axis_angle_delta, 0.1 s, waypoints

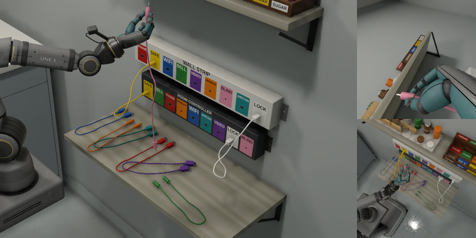R 467 -162 569, 80 29 53, 34 -94 0, 3, tips 13 27 104, 14 49 106, 5 37 56. Base. Camera -462 -1205 1139, 60 58 -55, 71 -70 3

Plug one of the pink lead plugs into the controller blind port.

position: 0.0 0.0 0.1; rotation: 0.25 -0.37 0.90 0.2; gripper: 0.0; thumb: 0.1 0.6 -0.2; index: 0.1 -0.6 -0.2; middle: 0.0 0.0 0.0
base: 0.0 0.0 0.0
